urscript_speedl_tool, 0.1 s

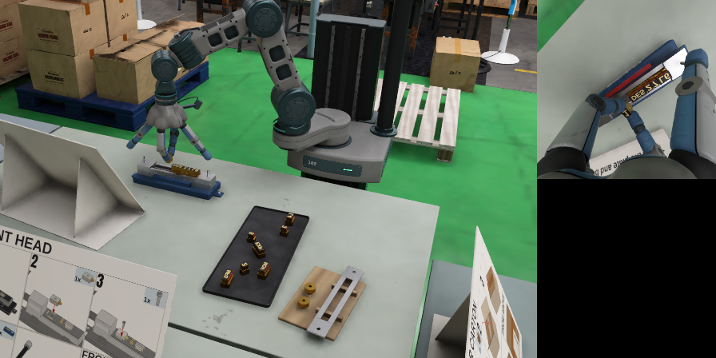R -260 752 1428, -1 100 0, -22 0 -98, 10, tips 0 -14 157, 117 0 144, 0 15 157, -117 0 144. Base. Camera 1703, 2 50 87, 100 -4 0

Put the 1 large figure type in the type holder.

speedl(in_tool([-0.002, -0.001, 0.056, -0.04, 0.26, 0.09]), a=5)
rq_move(255)
set_thumb([0.000, 0.000, 0.000])
set_index([0.000, 0.000, 0.000])
set_middle([0.000, 0.000, 0.000])
set_ring([0.000, 0.000, 0.000])
set_base([0.000, 0.000, 0.00])
